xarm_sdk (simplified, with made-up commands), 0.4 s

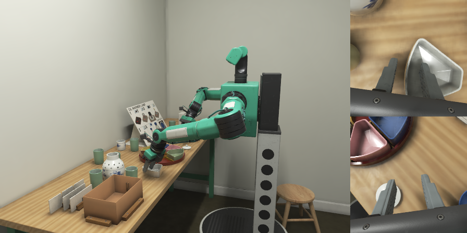R 438 -33 96, 37 48 -80, 80 -60 0, 40. L 457 477 45, 44 -15 -89, -32 -95 0, 36. Base. Camera -59 1612 559, 30 -93 -20, -95 -31 -1
right.set_servo_cartesian([437.6, -33.2, 96.5, 179.8, -37.0, 52.9])
right.set_gripper_position(308)
left.set_servo_cartesian([456.9, 477.2, 44.7, 179.9, -27.7, -18.6])
left.set_gripper_position(278)
base.move(0.0, 0.0, 0.0)

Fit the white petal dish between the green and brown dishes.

right.set_servo_cartesian([437.6, -33.2, 96.4, 179.8, -37.0, 52.9])
left.set_servo_cartesian([456.6, 477.4, 30.8, 179.9, -27.7, -18.6])
base.move(0.0, 0.1, 0.0)
